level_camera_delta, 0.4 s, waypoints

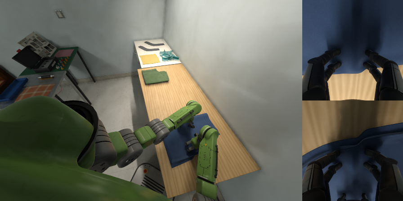R 309 786 196, 0 100 1, -98 0 -21, 58, tips 18 -37 147, 18 37 146, -18 37 146, -18 -37 146. L 272 786 371, 0 100 0, -98 0 -20, 58, tips 18 38 147, 18 -37 146, -18 -37 146, -18 37 147. Base. Camera 1604, 0 78 62, 100 0 0

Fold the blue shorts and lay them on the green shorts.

R500503500500500500444t500525495i500469493m500469493r500531493 L499505499500500501442t500474494i500534492m500534492r500466492 B500500500
